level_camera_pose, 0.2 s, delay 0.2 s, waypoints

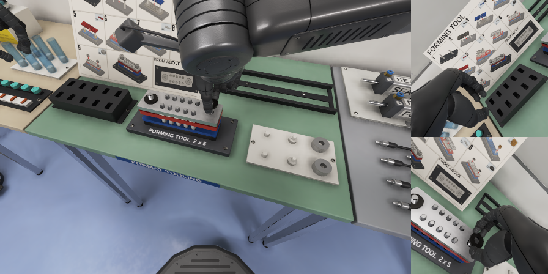R 11 282 292, -1 100 0, 19 0 98, 23, tips 15 27 124, 24 65 125, 6 66 125, -10 43 56, -22 42 51. L -392 214 368, 4 100 7, -53 8 -85, 18, tips 15 -30 125, 24 -63 126, 6 -63 125, -10 -40 66, -21 -39 60. Camera 395, 0 82 58, 100 0 0
R503570323499600500519500598023t500500500i500500500m500500500r500500500l500500500 L402554342504600507447508415018t500500500i500500500m500500500r500500500l500500500

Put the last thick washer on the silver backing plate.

R503574323500600500519500598009t502516495i499493498m500494498 L402553342504600507447508415019t500501499i500499500m500499500l499500500
